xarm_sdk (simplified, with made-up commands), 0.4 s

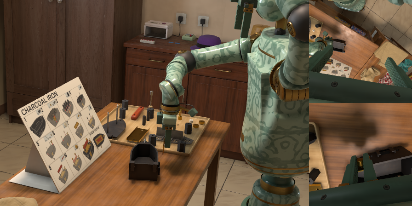R 420 -1 875, 0 1 -100, 3 100 1, 12. L 243 228 1352, 5 0 -100, -1 100 0, 110. Base. Camera 499 1715 1635, -1 -94 -33, -100 -1 6
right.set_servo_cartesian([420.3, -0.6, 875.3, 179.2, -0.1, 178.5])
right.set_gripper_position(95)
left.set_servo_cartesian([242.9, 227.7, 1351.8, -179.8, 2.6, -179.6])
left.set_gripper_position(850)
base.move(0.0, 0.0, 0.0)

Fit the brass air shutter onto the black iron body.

right.set_servo_cartesian([422.2, 63.4, 874.2, 178.8, 0.1, 180.4])
right.set_gripper_position(0)
left.set_servo_cartesian([242.8, 227.8, 1351.7, -179.7, 2.6, -179.6])
base.move(0.1, -0.2, 0.0)
